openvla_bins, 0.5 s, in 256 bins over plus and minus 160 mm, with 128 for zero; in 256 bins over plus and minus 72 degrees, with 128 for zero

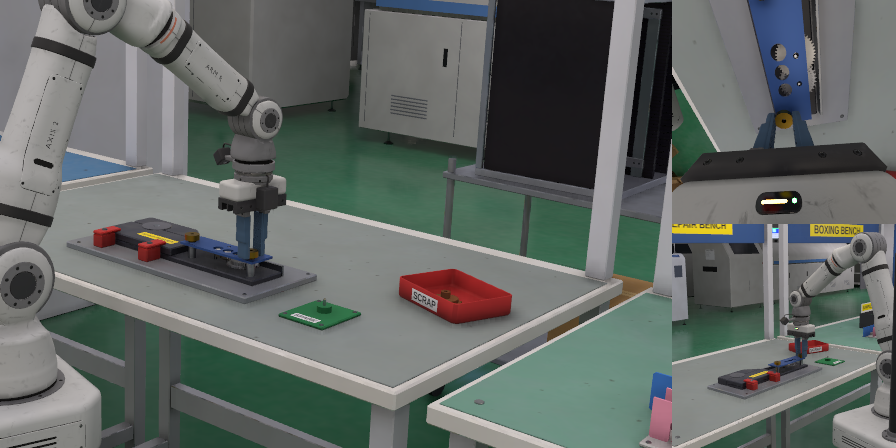R -141 43 1871, -5 97 25, 69 -15 71, 23. Camera 592, 5 -97 -25

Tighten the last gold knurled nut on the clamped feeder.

128 128 128 122 229 154 28
